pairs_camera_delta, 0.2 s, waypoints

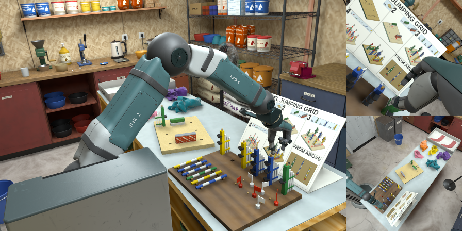R 368 117 986, 6 92 40, 88 -24 42, 18, tips 15 23 124, 15 70 125, 7 43 74. Base. Camera 684, -7 -93 -37

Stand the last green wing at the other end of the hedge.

position x=+0 y=+0 z=+1 rotation rx=-0.1 ry=+0.0 rz=+0.0 grip=+1 thumb thumb_x=+0 thumb_y=+0 thumb_z=+0 index index_x=+0 index_y=+0 index_z=+0 middle middle_x=+0 middle_y=+0 middle_z=-1 | base forward=-23 left=+0 turn_left=+0.0
